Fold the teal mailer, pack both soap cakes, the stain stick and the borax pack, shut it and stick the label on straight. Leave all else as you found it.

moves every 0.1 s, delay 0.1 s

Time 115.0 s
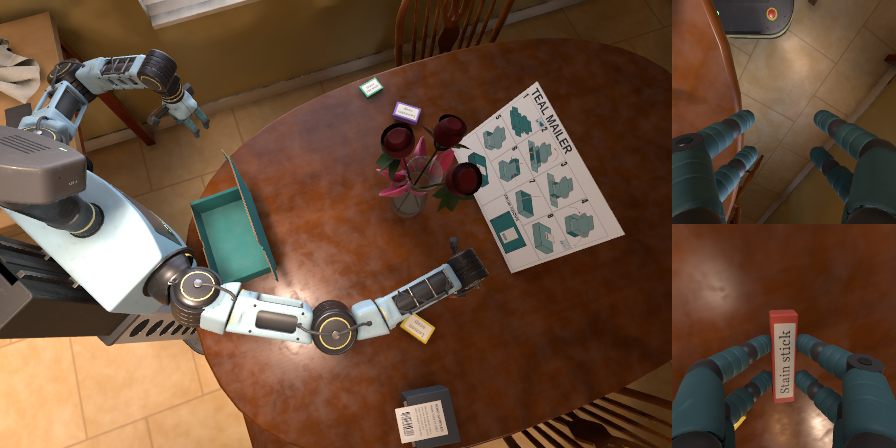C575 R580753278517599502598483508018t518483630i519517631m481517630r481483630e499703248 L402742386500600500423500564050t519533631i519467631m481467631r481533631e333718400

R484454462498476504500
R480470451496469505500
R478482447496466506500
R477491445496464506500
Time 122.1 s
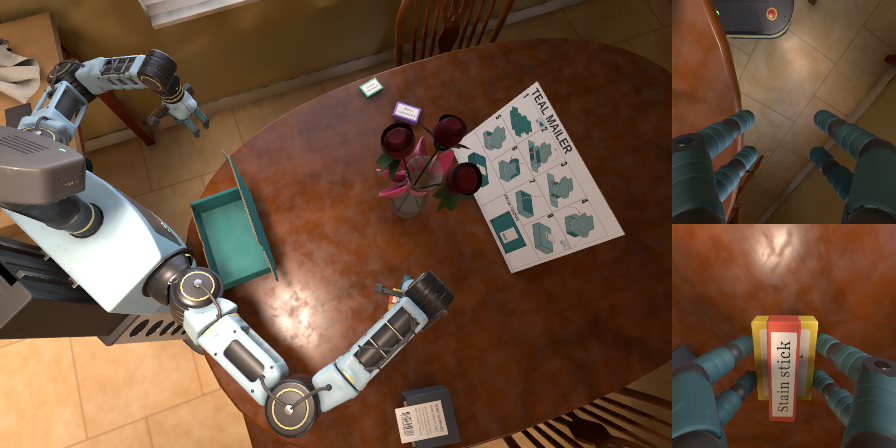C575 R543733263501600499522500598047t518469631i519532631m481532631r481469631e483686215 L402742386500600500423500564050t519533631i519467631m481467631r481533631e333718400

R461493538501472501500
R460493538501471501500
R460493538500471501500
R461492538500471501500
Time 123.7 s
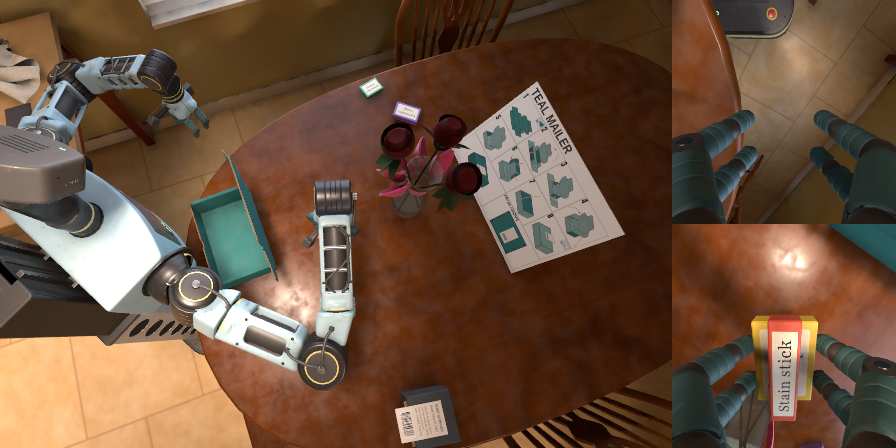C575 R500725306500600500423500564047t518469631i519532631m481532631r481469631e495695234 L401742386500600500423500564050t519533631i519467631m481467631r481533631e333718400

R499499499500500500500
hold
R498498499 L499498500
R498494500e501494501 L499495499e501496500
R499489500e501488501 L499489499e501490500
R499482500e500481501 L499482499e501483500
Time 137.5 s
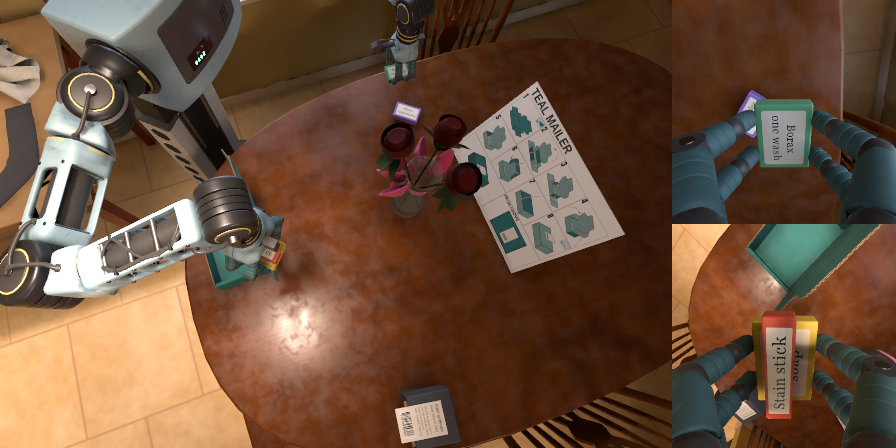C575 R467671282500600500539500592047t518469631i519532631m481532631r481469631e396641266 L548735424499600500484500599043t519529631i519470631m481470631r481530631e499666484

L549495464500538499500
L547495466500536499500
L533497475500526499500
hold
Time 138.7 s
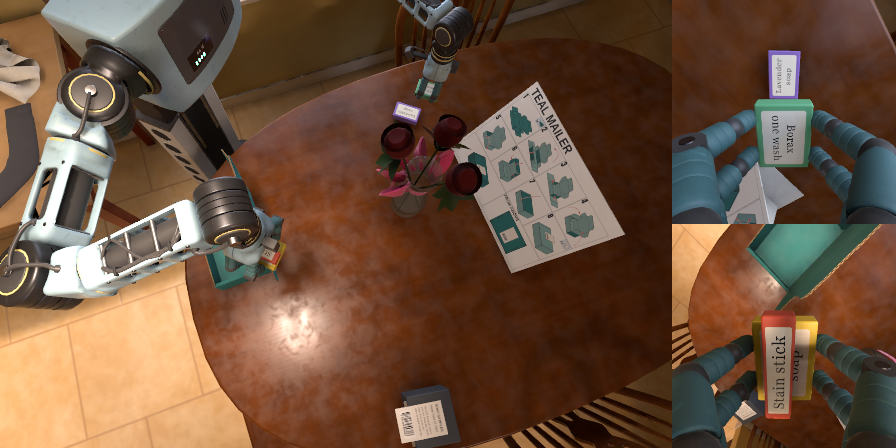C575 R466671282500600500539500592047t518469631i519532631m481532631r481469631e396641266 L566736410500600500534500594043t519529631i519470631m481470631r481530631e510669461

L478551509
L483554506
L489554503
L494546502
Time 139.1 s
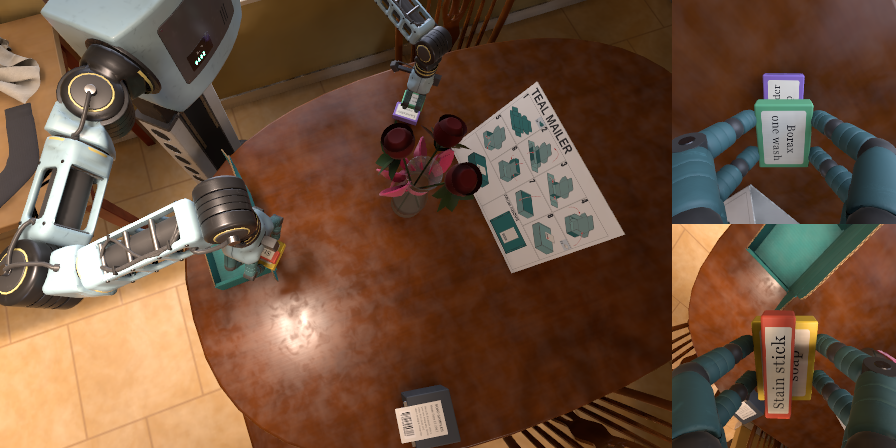C575 R466671283500600500539500592047t518469631i519532631m481532631r481469631e396641266 L560753412500600500534500594043t519529631i519470631m481470631r481530631e506675463

L497533501
L499518501
L499508501
hold
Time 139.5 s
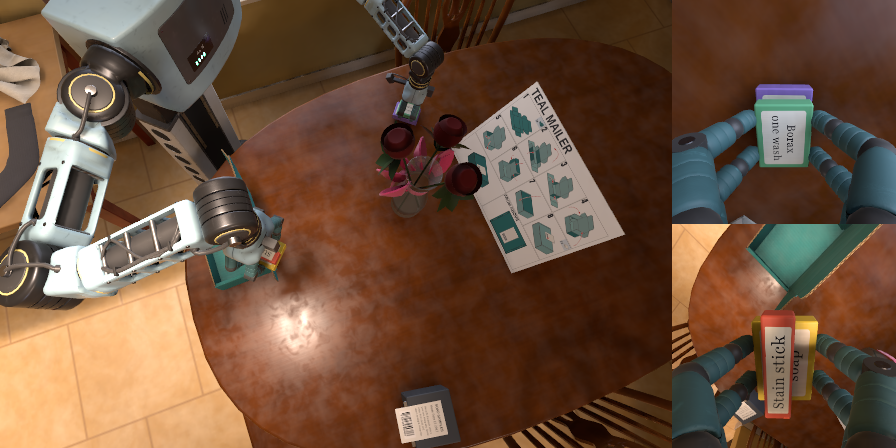C575 R466671282500600500539500592047t518469631i519532631m481532631r481469631e396641266 L559764413500600500534500594043t519529631i519470631m481470631r481530631e505680458

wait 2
Lt500494499i500510498m500508498r500492498
Lt500498500i500503500m500503500r500497500
Lt500501500i500499500m500499500r500501500
Lt500503500i500497500m500497500r500503500
Lt500505500i500495500m500495500r500505500
Lt500513500i500487500m500487500r500513500
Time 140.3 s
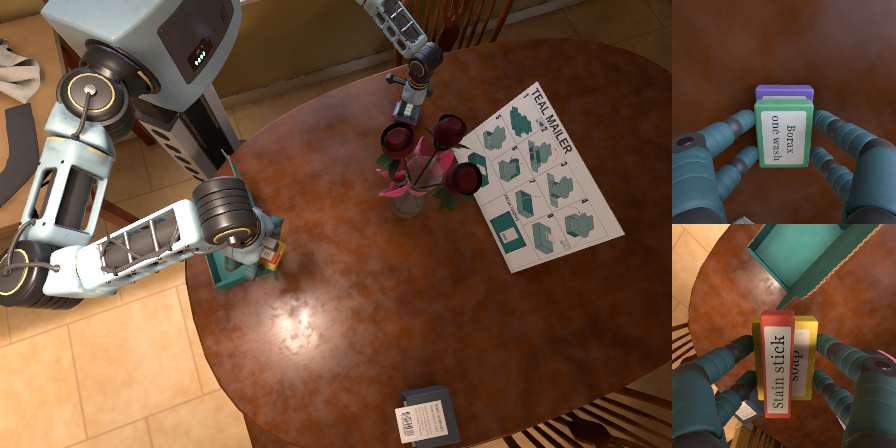C575 R466671282500600500539500592047t518469631i519532631m481532631r481469631e396641266 L559765413500600500534500594048t519532631i519468631m481468631r481532631e505680458

Lt500511500i500489500m500489500r500511500
Lr500507500
Lt500502500i500497500m500497500
Lr500501500
L499501501
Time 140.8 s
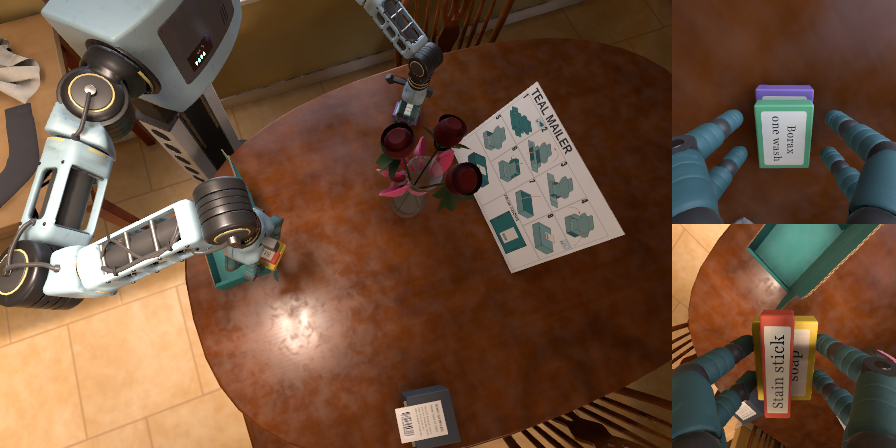C575 R466671282500600500539500592047t518469631i519532631m481532631r481469631e396641266 L559765413500600500534500594070t519543631i519457631m481457631r481542631e505680458

L499507501
L499514501
L499513501
hold
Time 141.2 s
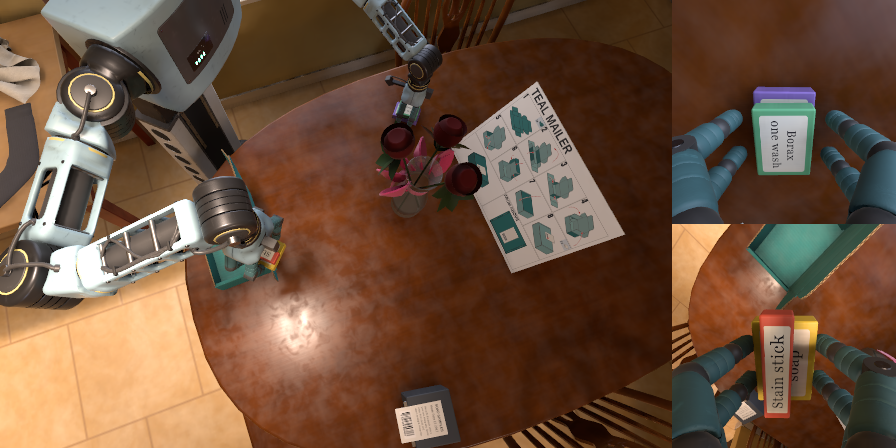C575 R466671282500600500539500592047t518469631i519532631m481532631r481469631e396641266 L559768413500600500534500594070t519543631i519457631m481457631r481543631e505680457

hold
hold
hold
L499501501t500488500i500512500m500512500r500488500
L500502501
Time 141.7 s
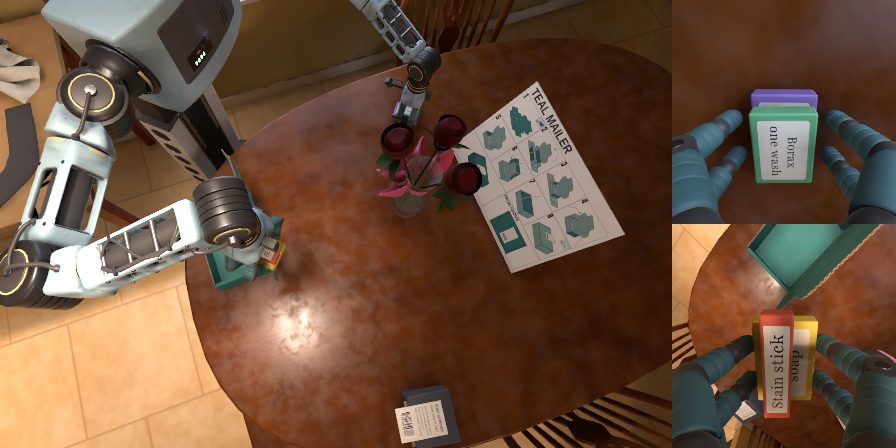C575 R466671282500600500539500592047t518469631i519532631m481532631r481469631e396641266 L559769413500600500534500594070t519543631i519457631m481457631r481543631e504681455

Lt500488500i500512500m500512500r500488500
L500501500t500499500i500502500m500502500r500498500
L499500500t500496499i500506499m500507499r500494499
Lt500493499i500512498m500512498r500489498
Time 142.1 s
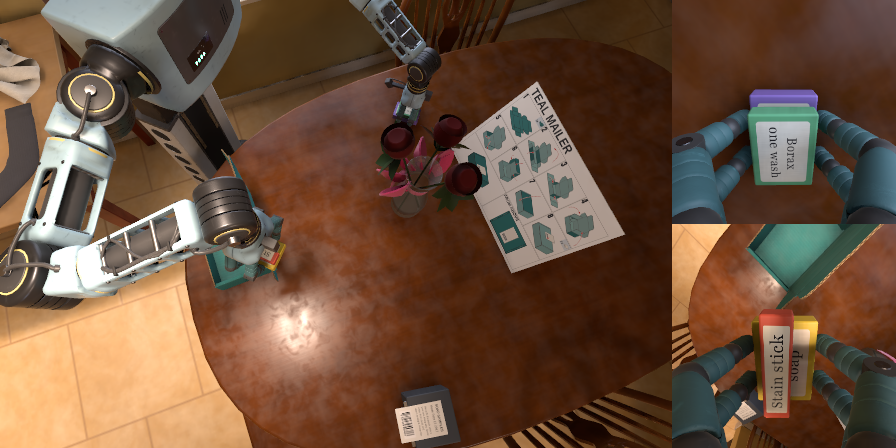C575 R466671282500600500539500592047t518469631i519532631m481532631r481469631e396641266 L559769413500600500534500594050t519533631i519466631m481467631r481533631e504681455

Lt500491498i500514497m500514497r500487497
hold
L499499501i500512498m500512498
L499497501r500488498
L499491501
L499481501e504491510
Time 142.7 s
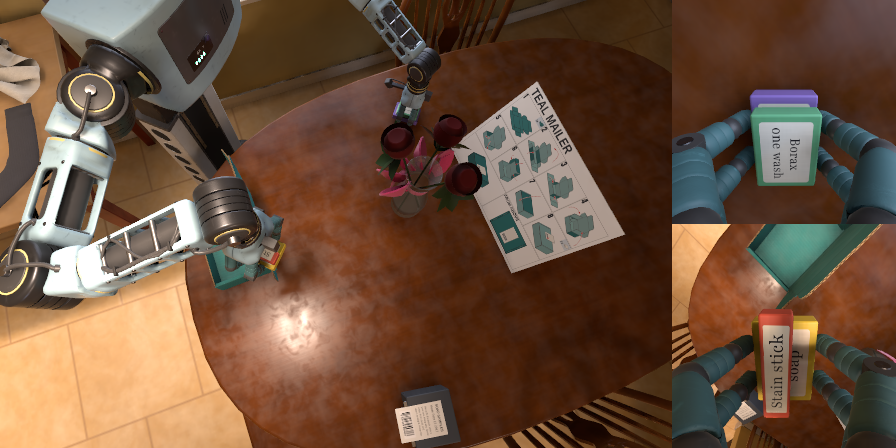C575 R466671282500600500539500592047t518469631i519532631m481532631r481469631e396641266 L559769413500600500534500594047t519531631i519468631m481469631r481531631e504681455

L499465501
L499451501
L498442501
L497438500
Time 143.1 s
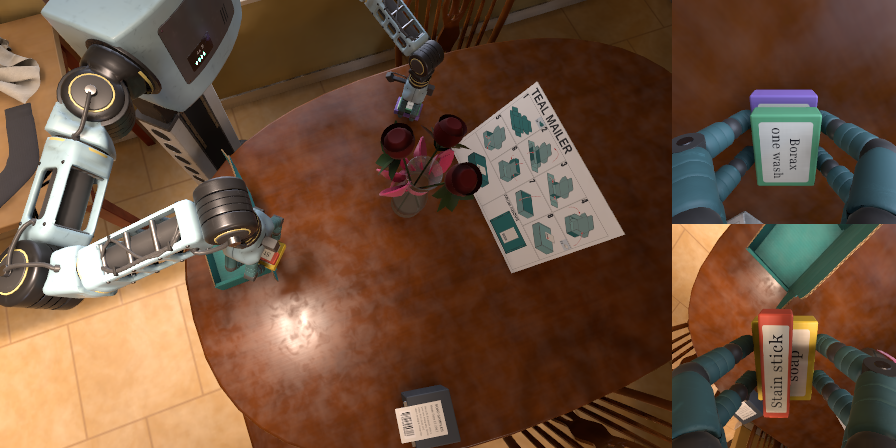C575 R466671282500600500539500592047t518469631i519532631m481532631r481469631e396641266 L559760413500600500534500594047t519531631i519468631m481468631r481531631e505678461

L493439501
L488439501
L481441502500501501500
L475443503500502501500
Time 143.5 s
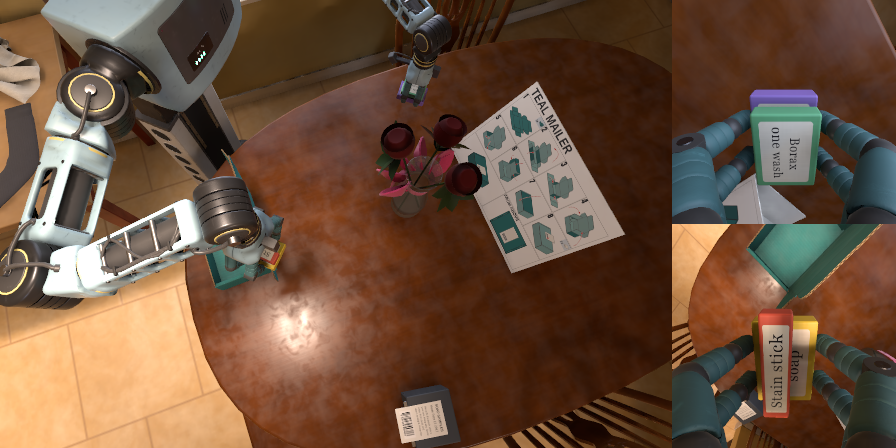C575 R466671282500600500539500592047t518469631i519532631m481532631r481469631e396641266 L558740413501600500534500594047t519531631i519468631m481468631r481531631e506671469

L469446504
L465448504500502501500
L463450504
L462450503500502501500
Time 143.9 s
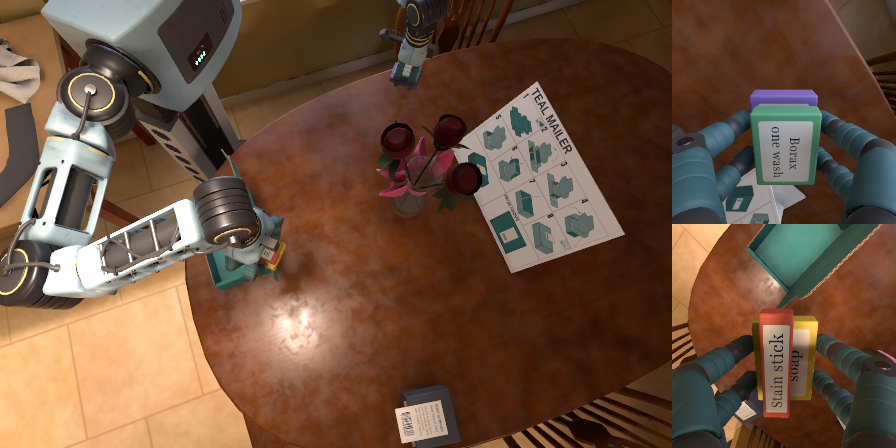C575 R466671282500600500539500592047t518469631i519532631m481532631r481469631e396641266 L549722414501600500536500593047t519531631i519468631m481468631r481531631e505665477

L462450504500502501500
L462450504500502501500e497480515
L462450504500502501500
L463452504500502501500
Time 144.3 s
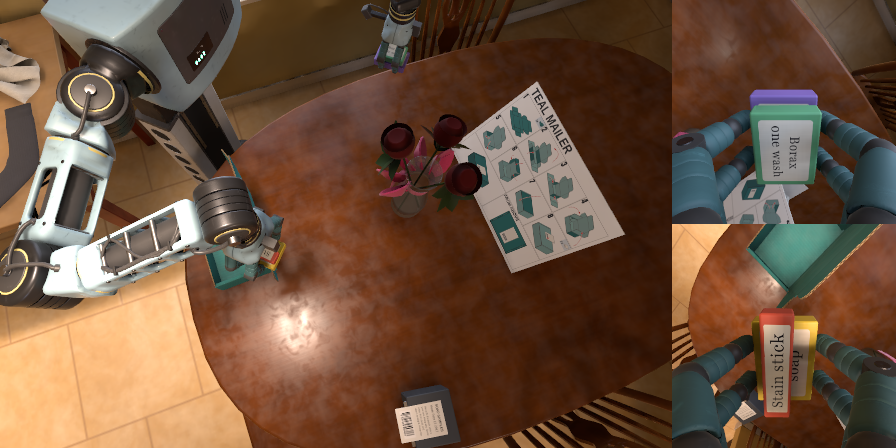C575 R466671282500600500539500592047t518469631i519532631m481532631r481469631e396641266 L536706415501600500538500593047t519531631i519468631m481468631r481531631e503659484

L468458503
L474467503500501501500
L484480502
L492490501
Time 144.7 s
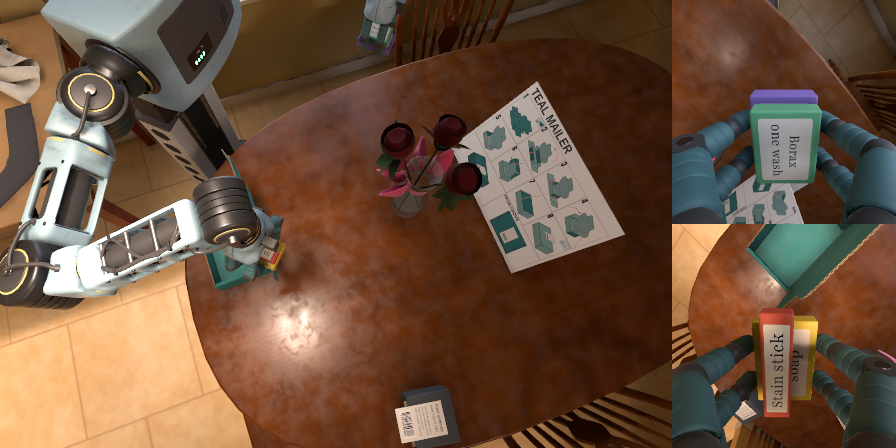C575 R466671282500600500539500592047t518469631i519532631m481532631r481469631e396641266 L526692416501600500539500592047t519531631i519468631m481468631r481531631e502654487

hold
hold
hold
hold
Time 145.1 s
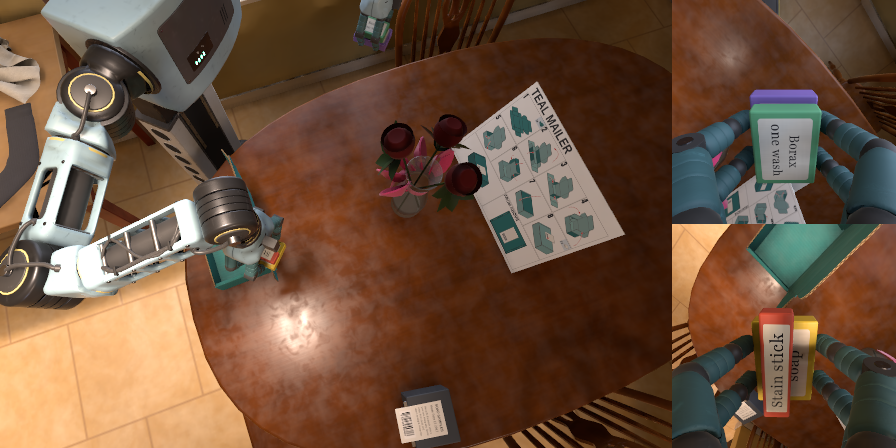C575 R466671282500600500539500592047t518469631i519532631m481532631r481469631e396641266 L524689416500600500539500592047t519531631i519468631m481468631r481531631e502654487

B500498501
B500491502
B501480504
B501469507
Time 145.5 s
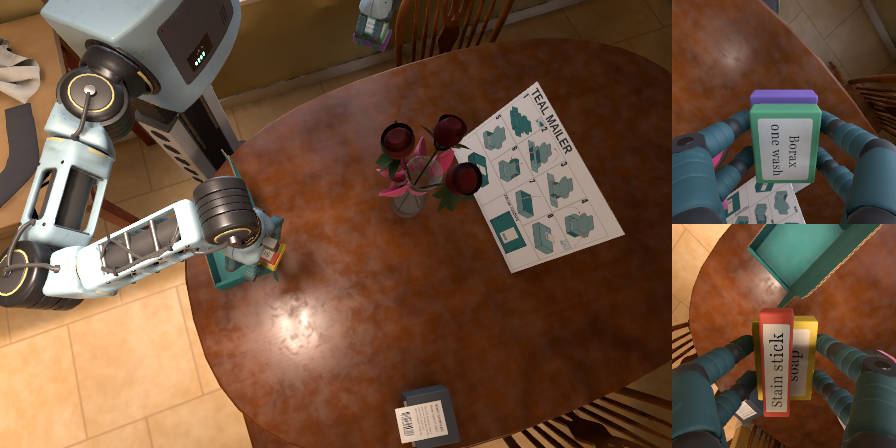C575 R466671282500600500539500592047t518469631i519532631m481532631r481469631e396641265 L523690415500600500539500592047t519531631i519468631m481468631r481531631e502654486

B501460509
B502452510
B502445512
B503440514
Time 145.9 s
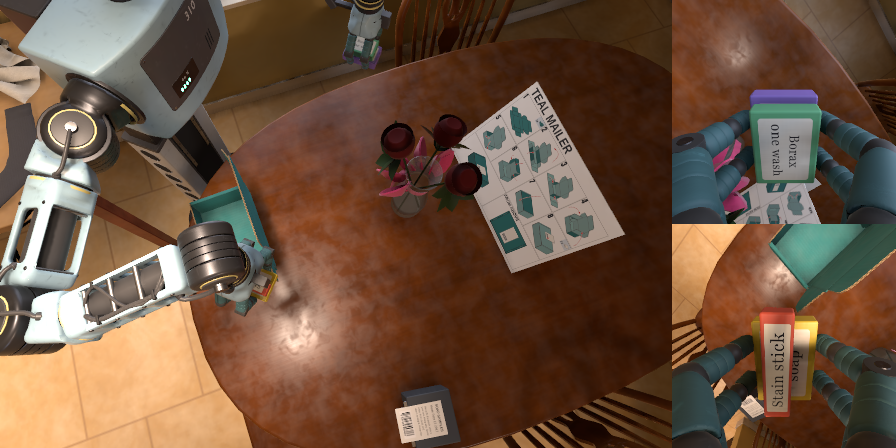C575 R463671266500600500537500593047t518469631i519532631m481532631r481469631e393641250 L516689401500600500537500593047t519531631i519468631m481468631r481531631e494654473

B503437515
B503435514
B502435514
B502436514
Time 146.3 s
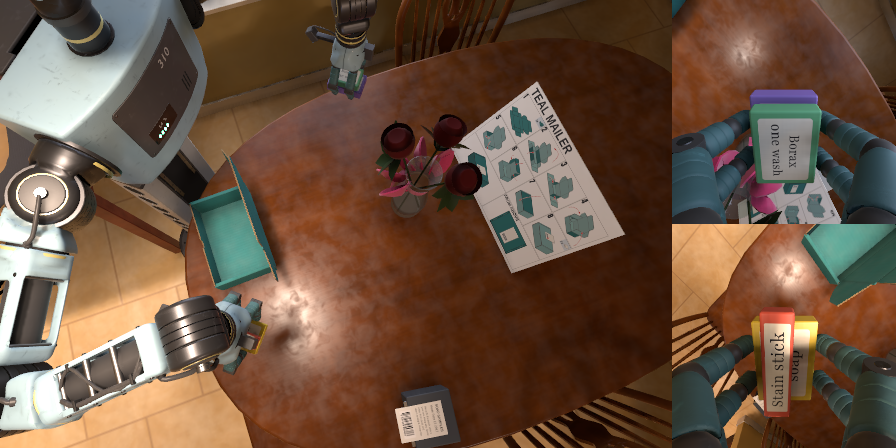C575 R459671243500600500533500594047t518469631i519532631m481532631r481469631e390641225 L507689380500600500533500595047t519531631i519468631m481468631r481531631e482654452

B502440514
B502446512
B502453510
L500500504 B502462508
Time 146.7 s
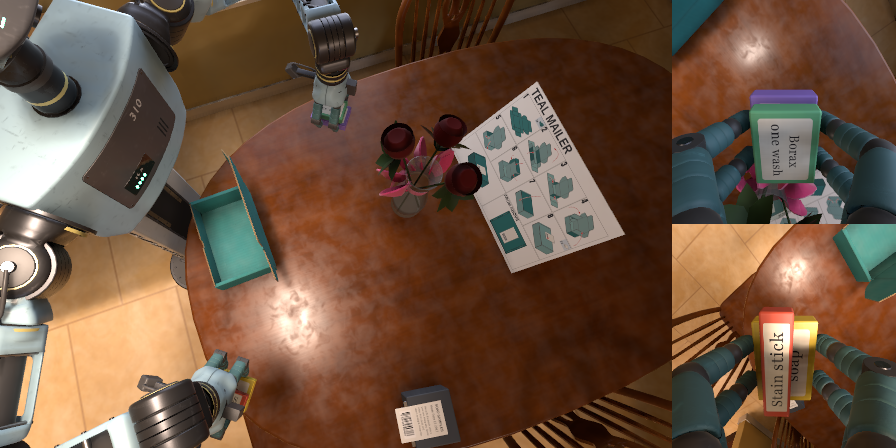C575 R456672221500600500529500596047t518469631i519532631m481532631r481469631e388641201 L498689360500600500529500596047t519531631i519468631m481468631r481531631e471654431

B501471507
B501481505
B500491503
B501495507
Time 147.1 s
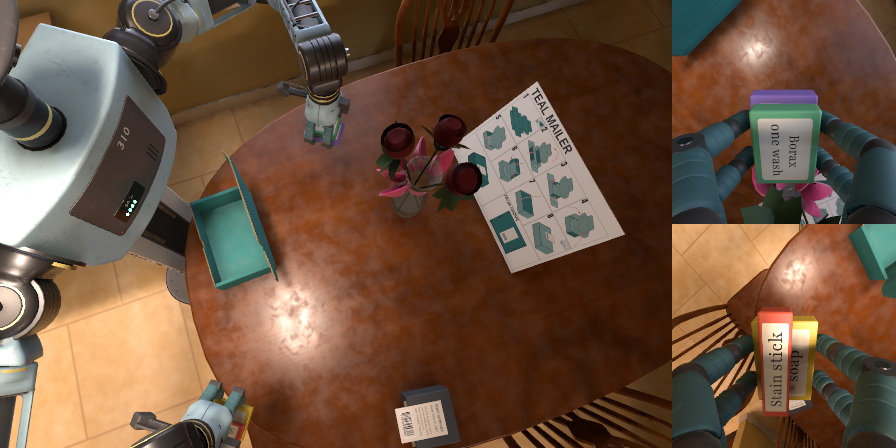C575 R455672212500600500527500596047t518469631i519532631m481532631r481469631e388641188 L495689352500600500527500596047t519531631i519468631m481468631r481531631e465653421

B502492519
B503485536
B505479551
B506474562
